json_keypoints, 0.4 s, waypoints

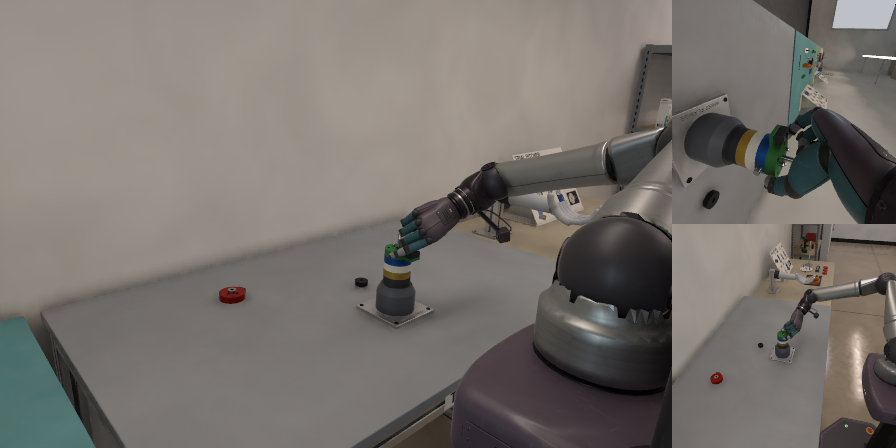R 524 -210 145, 74 25 -63, -33 94 -1, 40, tips 16 9 124, 15 83 125, 6 45 63, -10 43 56, -22 42 51. Base. Camera -103 546 500, 71 -64 -30, -67 -75 3
{"arm": {"points": [435.3, -239.9, 220.3, 533.6, -238.1, 145.3, 513.6, -181.5, 144.5], "thumb": [15.7, 8.8, 124.4], "index": [14.7, 82.5, 125.3], "middle": [6.1, 45.1, 62.8], "ring": [-9.8, 43.1, 56.0], "little": [-21.8, 41.7, 50.5]}, "base": [0.0, 0.0, 0.000]}

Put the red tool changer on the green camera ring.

{"arm": {"points": [467.7, -217.7, 258.7, 569.0, -224.3, 183.8, 543.1, -150.9, 182.7], "thumb": [14.7, -3.2, 124.4], "index": [14.8, 95.9, 125.6], "middle": [6.1, 44.1, 72.7], "ring": [-9.8, 40.6, 62.6], "little": [-22.0, 39.8, 55.7]}, "base": [0.2, 0.4, 0.000]}
